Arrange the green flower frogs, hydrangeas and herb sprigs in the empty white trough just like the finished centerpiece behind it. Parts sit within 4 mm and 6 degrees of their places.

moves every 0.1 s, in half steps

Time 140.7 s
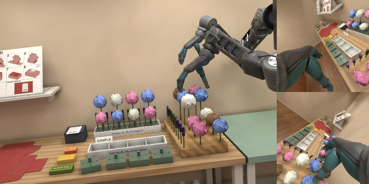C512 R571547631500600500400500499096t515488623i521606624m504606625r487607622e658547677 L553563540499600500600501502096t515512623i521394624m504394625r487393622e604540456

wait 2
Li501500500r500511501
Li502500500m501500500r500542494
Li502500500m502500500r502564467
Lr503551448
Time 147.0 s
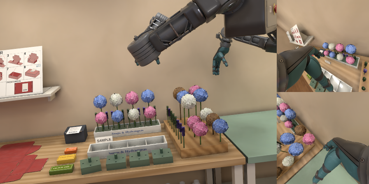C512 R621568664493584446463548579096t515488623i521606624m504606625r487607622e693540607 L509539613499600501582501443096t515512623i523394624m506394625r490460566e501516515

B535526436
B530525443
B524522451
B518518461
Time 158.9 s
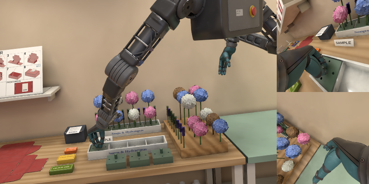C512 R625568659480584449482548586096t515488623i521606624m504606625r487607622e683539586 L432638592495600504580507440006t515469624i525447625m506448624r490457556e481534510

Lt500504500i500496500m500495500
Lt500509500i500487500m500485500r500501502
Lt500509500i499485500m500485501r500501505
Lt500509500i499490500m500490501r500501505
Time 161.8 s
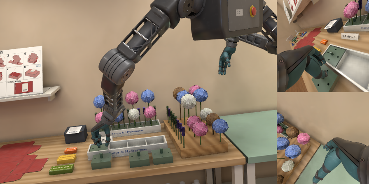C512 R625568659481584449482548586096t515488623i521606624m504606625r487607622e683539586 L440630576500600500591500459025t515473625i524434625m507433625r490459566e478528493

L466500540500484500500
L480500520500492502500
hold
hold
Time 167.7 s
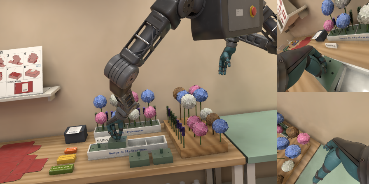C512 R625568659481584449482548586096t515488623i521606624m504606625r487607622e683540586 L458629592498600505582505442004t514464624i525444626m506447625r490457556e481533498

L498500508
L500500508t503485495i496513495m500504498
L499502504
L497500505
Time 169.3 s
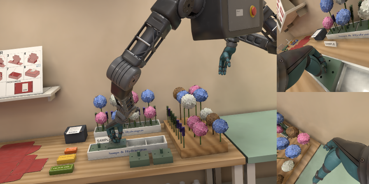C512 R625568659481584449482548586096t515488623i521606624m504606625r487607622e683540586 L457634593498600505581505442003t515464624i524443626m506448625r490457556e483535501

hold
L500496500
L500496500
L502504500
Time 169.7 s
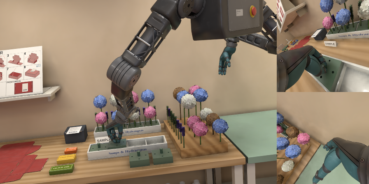C512 R625568659480584449482548586096t515488623i521606624m504606625r487607622e683540586 L457635593498600505581505442003t515464624i524443626m506448625r490457556e483535501

L502514498
L504516499
L502512498e502504509
L502506500e501502506
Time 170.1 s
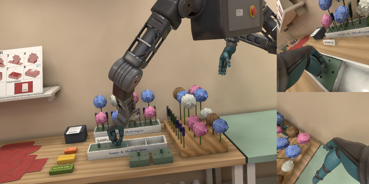C512 R625568659480584449482548586096t515488623i521606624m504606625r487607622e683539586 L458638592498600505581505442003t515464624i524443626m506448625r490457556e484537502

L500502500e499502504
Lt502486495i497515494m501502499e500500502
hold
hold
hold
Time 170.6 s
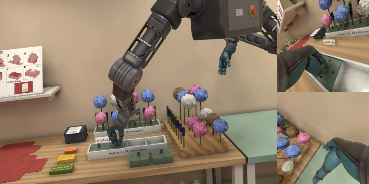C512 R625568659480584449482548586096t515488623i521606624m504606625r487607622e683539586 L458638592498600505582505442003t515464624i525444626m506448624r490457556e485536502

L502502500t501489497i497511496m500501500
Lt500496499i499504499
Lt500501500i500499500m500499500
Lt500503500i500497500m500496500
Lt500505500i500495500m500494500
Lt500511499i500488499m500485500r500502504
Lt500512500i498490499m500484501r500501505
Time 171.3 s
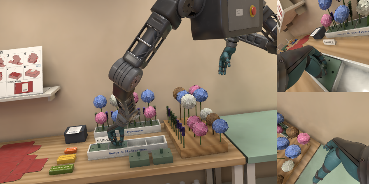C512 R625568659480584449482548586096t515488623i521606624m504606625r487607622e683539586 L458638592498600505581505442020t515472624i525435626m506437625r490458558e485537502

Lt500511499i498495499m500490500r500501505
Lt500507500i499500500m500498501r500501505
Lm500502500r500501505
Lt500500501r500501504
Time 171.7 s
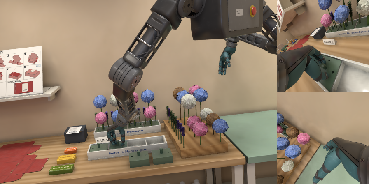C512 R625568659480584449482548586096t515488623i521606624m504606625r487607622e683539586 L458638592498600505581505442032t515480624i524433625m506432625r490459564e485537502

Lt500498501
Lt500497501
Lt500496500
Lt500496500
Lt500496500
L498498500t500496500
L498480500
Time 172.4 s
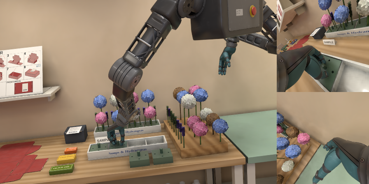C512 R625568659480584449482548586096t515488623i521606624m504606625r487607622e683539586 L458638592498600505581505442029t515476625i524433625m506433625r490459566e484536502

L503460496t500497499
L514460482t500499500
L529470465
L546478444498502500500e490476447
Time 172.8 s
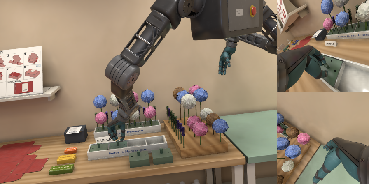C512 R625568659480584449482548586096t515488623i521606624m504606625r487607622e683539586 L461631589498600505581505442025t515473625i524433625m506433625r490459566e482533495

L557482430496504497500
L565490419496504497500
L567496417496504499500
L565500421496504499500
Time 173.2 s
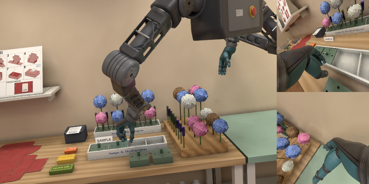C512 R625568659480584449482548586096t515488623i521606624m504606625r487607622e683540586 L474628572498600503580503440026t515473625i524433625m506433625r490459566e482527482

L557502430496504497500
L543508445e503484474
L530512463498502500500
L514508482
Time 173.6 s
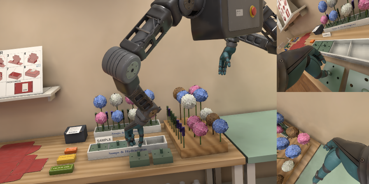C512 R625568659480584449482548586096t515488623i521606624m504606625r487607622e683540586 L484629560499600501579501438026t515473625i524433625m506433625r490459566e484524476

hold
hold
hold
L500524500
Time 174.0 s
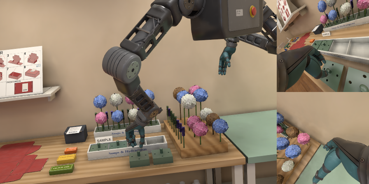C512 R625568659480584449482548586096t515488623i521606624m504606625r487607622e683540586 L485630559499600501578501438026t515473625i524433625m506433625r490459566e484524475

L498548500
L500554500
L498546502
L500528500
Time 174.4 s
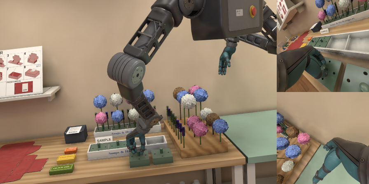C512 R625568659480584449482548586096t515488623i521606624m504606625r487607622e683540586 L484640559499600501578501438026t515473625i524433625m506433625r490459566e487530478

hold
L500504498
hold
Lt500494500i500505500m500505500
hold
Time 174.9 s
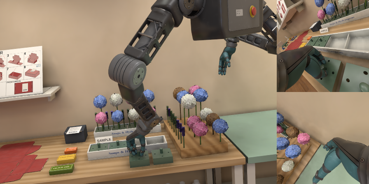C512 R625568659480584449482548586096t515488623i521606624m504606625r487607622e683540586 L484641560500600501578501438022t514472625i524435626m506435625r490459566e488530479

Li500505500m500505500
Lt501493499i500506500m500505500
Lt501492499i500505500m500505500
Li500506500m500505500
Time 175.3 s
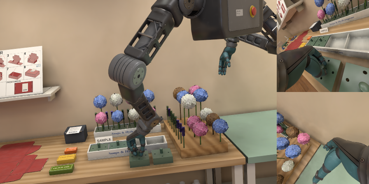C512 R625568659480584449482548586096t515488623i521606624m504606625r487607622e683540586 L485641559500600501578500438012t515468625i524442626m506441625r490459566e488530479

L498504500500500500500t501493500i500506500m500505500
Lt500499500i500506500m500505500
Li499505499m500505500
Lt501492498i499502499m500501499
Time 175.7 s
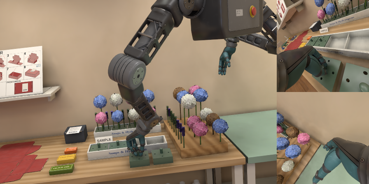C512 R625568659480584449482548586096t515488623i521606624m504606625r487607622e683540586 L484641560500600501578500438008t515469625i524447626m506445626r490459566e487530479

Lt501484496i499504498m500503498r500500498
Lt502478493i498506497m499505496r500500497
L498500500i498508497m499507496
L498478500t502480493m499508496r500500497
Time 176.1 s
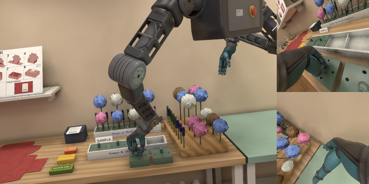C512 R625568659481584449482548586096t515488623i521606624m504606625r487607622e683540586 L485640559501600500578500438005t514465625i524446626m506445625r490459563e487530478

L496452501i498509497r500500497
L496436507
L497436514i497510496m500509496r500500497e477470493
L499450526e483484505
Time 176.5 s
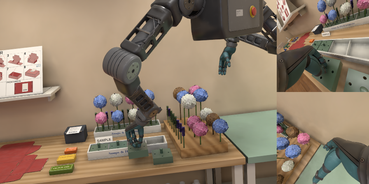C512 R625568659480584449482548586096t515488623i521606624m504606625r487607622e683540586 L484629561500600501578500438004t514465625i524446626m506445625r490459559e484525476

L498466540e493502517
L497484565r500499498e499522535
L495492585e502536553
L494496601e505542566
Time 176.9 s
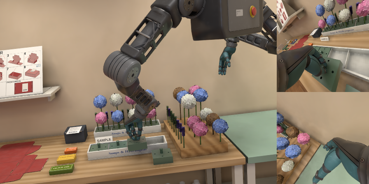C512 R625568659481584449482548586096t515488623i521606624m504606625r487607622e683540586 L484626576500600501578500438004t514465625i524446626m506445626r490458557e483528483

L496496603t502482494r500499499e508542573
L496496591e507534567
L497496569e506522552
L497496536
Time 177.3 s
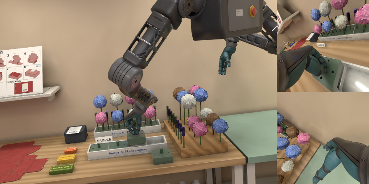C512 R625568659481584449482548586096t515488623i521606624m504606625r487607622e683540586 L483626593500600500578500438004t514465625i524446626m506445626r490458556e485536496

hold
hold
hold
L502506500505502505500
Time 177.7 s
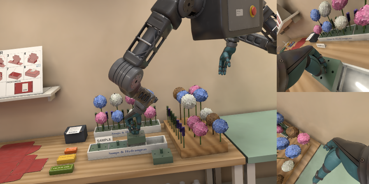C512 R625568659480584449482548586096t515488623i521606624m504606625r487607622e683539586 L483626594500600501578501438004t514465625i524446626m506445626r490458556e485536497

L505514497508504510500
L505516495507504507500
L500510500
L497506504
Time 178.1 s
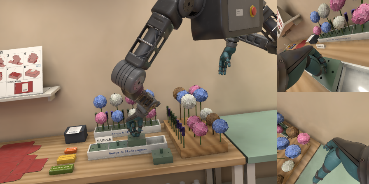C512 R625568659480584449482548586096t515488623i521606624m504606625r487607622e683539586 L483629594495600505577507436004t514465625i524446626m506445626r490458556e487538497

L499502506
L501500506
L500500508
L500500508
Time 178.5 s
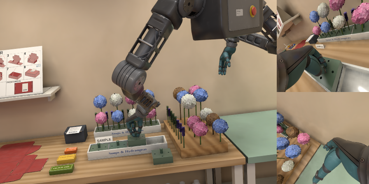C512 R625568659480584449482548586096t515488623i521606624m504606625r487607622e683539586 L483630595496600504577506436004t514464625i524446626m506444626r490458556e488538498

L499500506
L498502502
L499506496
L499506496
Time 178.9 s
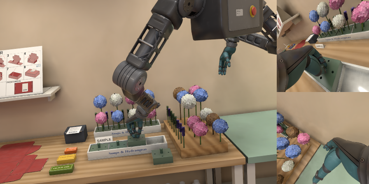C512 R625568659480584449482548586096t515488623i521606624m504606625r487607622e683539586 L483631595495600505577506436004t514464625i524446626m506444626r490458556e488539498

L496506497
L492502498
L490498498
L490498498
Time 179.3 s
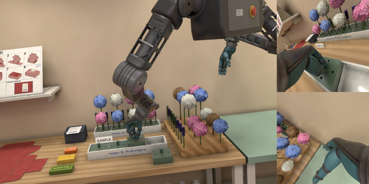C512 R625568659480584449482548586096t515488623i521606624m504606625r487607622e683539586 L482632594496600505577506436004t514465625i524446626m506445626r490458556e488539498

L494500499
L498504500
L502508500t501483494m500510494r500499499
hold
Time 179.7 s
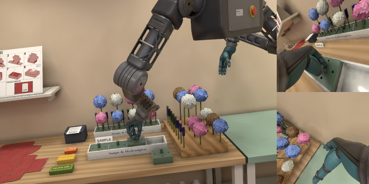C512 R625568659481584449482548586096t515488623i521606624m504606625r487607622e683539586 L482634594495600505577506436004t515465625i524446626m507445626r490457556e489540499

hold
hold
L502506500
L504516499
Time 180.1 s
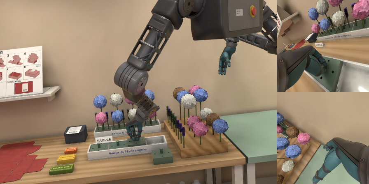C512 R625568659480584449482548586096t515488623i521606624m504606625r487607622e683539586 L483635594495600505577507436005t515465625i524446626m507444625r490457555e489540499

L504518499
L502514498
L500508500
hold
hold
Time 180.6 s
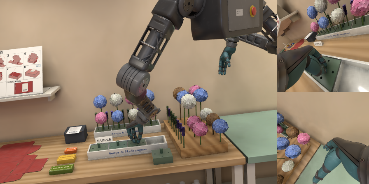C512 R625568659480584449482548586096t515488623i521606624m504606625r487607622e683539586 L483638594495600505577507436005t515465625i524446626m507444625r490457555e491541500

L500504500t501487496i498507497m499507496
Lt500496499i499502499m500503499
Lt500501500i500499500m500499500
Lt500504500i500497500m500497500
Lt500506500i500495500m500495500
Lt500511500i501486500m500489500r500502504
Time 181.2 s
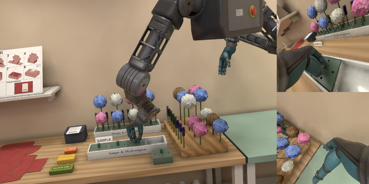C512 R625568659480584449482548586096t515488623i521606624m504606625r487607622e683539586 L483638594496600505577507436009t514466625i524444626m507442626r490457555e491542500

L503504496t501512500i499488500m500491500r500503506
Lt501511500i499493500m499495500r500503507
Li499500500r500501506
Lt500505500r500500504
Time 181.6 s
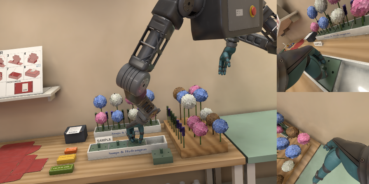C512 R625568659480584449482548586096t515488623i521606624m504606625r487607622e683539586 L483638594495600505577507436029t515477624i523432626m506433626r490460563e491542500

L503500496t500503500r500500503
L503482496t500502500e487488493
L504460493t500498501
L514456482t500495501
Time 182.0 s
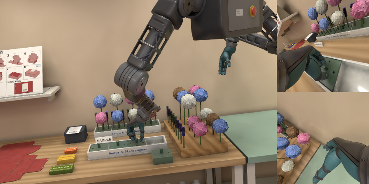C512 R625568659480584449482548586096t515488623i521606624m504606625r487607622e683539586 L483634593495600505577507436031t515479624i524433626m506433626r490460566e489540498

L534468464498500498500t500495500
L552476445496498497500t500496500
L563478431496498497500e500484449
L571488420496498497500e504484448
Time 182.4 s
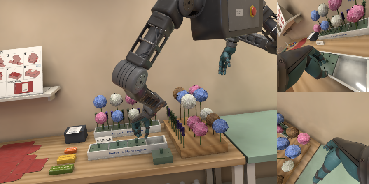C512 R625568659480584449482548586096t515488623i521606624m504606625r487607622e683540586 L493628583497600503577505437026t515474625i524433626m506433626r490460566e488536489

L570498416496498497500e510486449
L569504418e513488454
L562504425498500498500
L548510444498500498500
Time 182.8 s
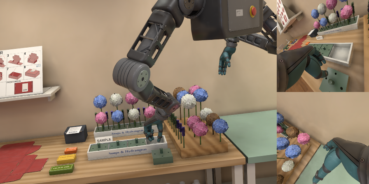C512 R625568659480584449482548586096t515488623i521606624m504606625r487607622e683540586 L508628565498600502578502438025t515473625i524433626m506433626r490460566e491534479

L530514463498500498500
L516510483
hold
hold
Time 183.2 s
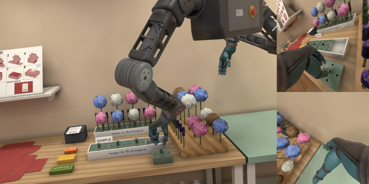C512 R625568659480584449482548586096t515488623i521606624m504606625r487607622e683540586 L512630560499600501578501438025t515473625i524433626m506433626r490460566e493534477

hold
L498524500498498500500
L496546499
L500552500
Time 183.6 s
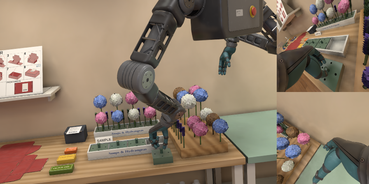C512 R625568659480584449482548586096t515488623i521606624m504606625r487607622e683540586 L512635560500600500579500438025t515473625i524433626m506433626r490460566e494536478

L498546500
L500528500
hold
Li500499500
hold
Lt500494500i500506500m500506500
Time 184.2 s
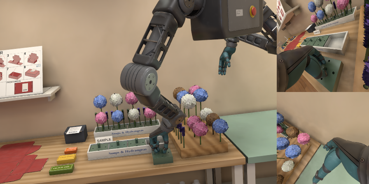C512 R625568659480584449482548586096t515488623i521606624m504606625r487607622e683540586 L512641560500600500579501438025t515473625i523434626m506433626r490460566e496538480

Li500505500
Lt500494500i500506500m500506500
Lt500493500i500506500m500506500
Li500506500m500506500
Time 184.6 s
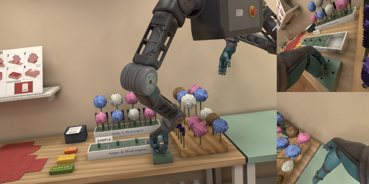C512 R625568659480584449482548586096t515488623i521606624m504606625r487607622e683540586 L512641560500600500579500438014t515469625i523440626m506440626r490460566e496538480

Lt500492499i500506499m500506499
Lt500491499i500507500m500506500
Lt501493498i500502499m500502499
Lt501487496i499504498m500504498r500500499
